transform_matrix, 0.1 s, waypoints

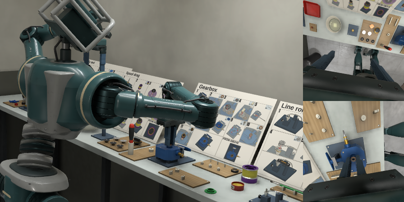R 426 -122 883, 0 0 -100, -100 -2 0, 16. L 330 276 1131, 0 0 -100, 0 -100 0, 110. Base. Camera -811 -1435 1416, 64 74 -20, 76 -64 5
right matrix: 0.021 -1.000 0.001 0.426 -1.000 -0.021 0.004 -0.122 -0.004 -0.001 -1.000 0.883; gripper: 0.016
left matrix: 1.000 0.000 0.000 0.330 0.000 -1.000 0.000 0.276 0.000 0.000 -1.000 1.131; gripper: 0.110
base: 0.000 0.000 0.000

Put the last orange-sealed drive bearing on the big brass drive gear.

right matrix: 0.020 -1.000 0.010 0.426 -1.000 -0.020 0.002 -0.122 -0.002 -0.010 -1.000 0.881; gripper: 0.009
left matrix: 1.000 0.000 0.000 0.331 0.000 -1.000 0.000 0.276 0.000 0.000 -1.000 1.131
base: -0.001 0.000 0.000
